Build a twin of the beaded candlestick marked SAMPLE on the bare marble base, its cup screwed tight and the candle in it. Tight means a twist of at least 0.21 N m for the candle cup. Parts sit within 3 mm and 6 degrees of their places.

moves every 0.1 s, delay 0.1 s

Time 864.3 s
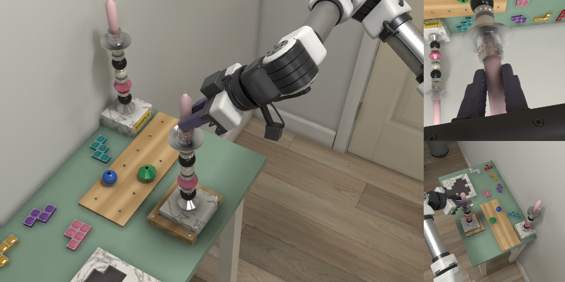C548 R488671414432570520471500404020e573647478

R500506500
R500500500
hold
hold
hold
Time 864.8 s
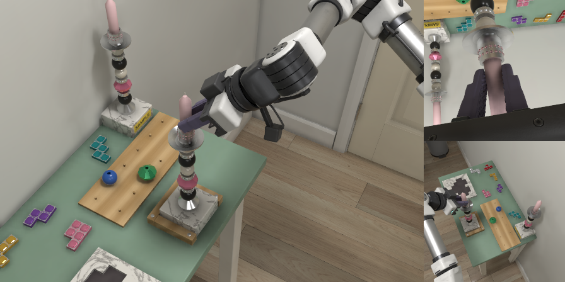C548 R488672414432570520471500404020e573648478

hold
hold
R500500500500500500516
hold
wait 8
R502498500
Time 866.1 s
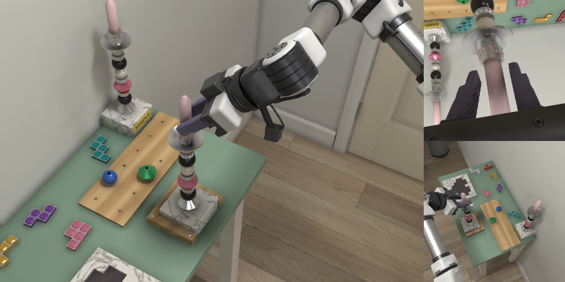C548 R488672414432570520471500404036e573648478

R507492498
R513484496
R519477494
R521475494
R520476494
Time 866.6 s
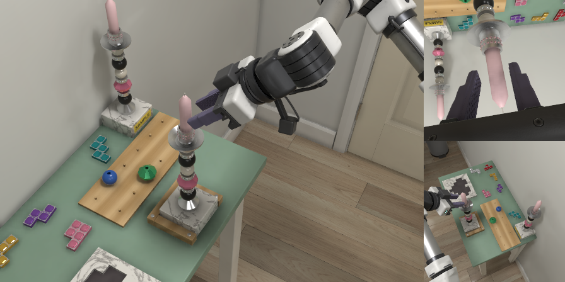C548 R494664412432570520471500404036e575644478

R517480495500500499500
R513485496
R508491498
R503496499
R501499500
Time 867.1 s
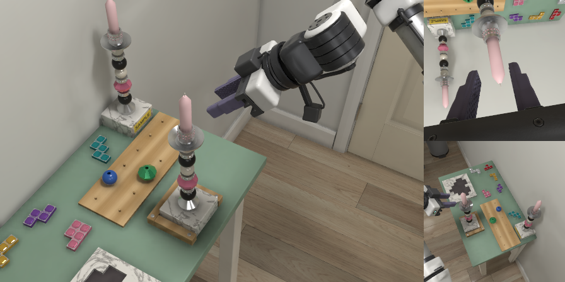C548 R501656410432571520471500404036e577639477

hold
hold
hold
hold
hold
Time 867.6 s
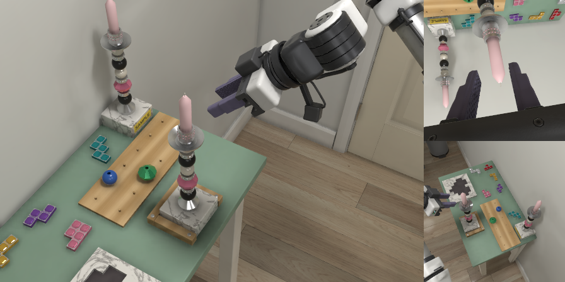C548 R501656410432571520471500404036e577639477

hold
hold
hold
hold
hold
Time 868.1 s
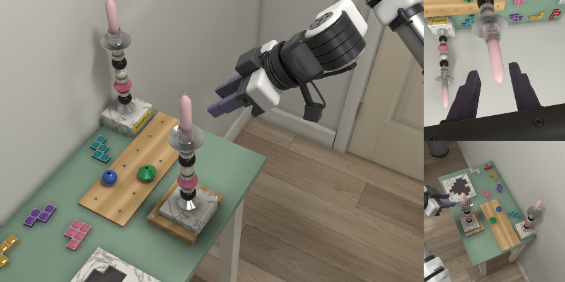C548 R501656410432571520471500404036e577639477

done
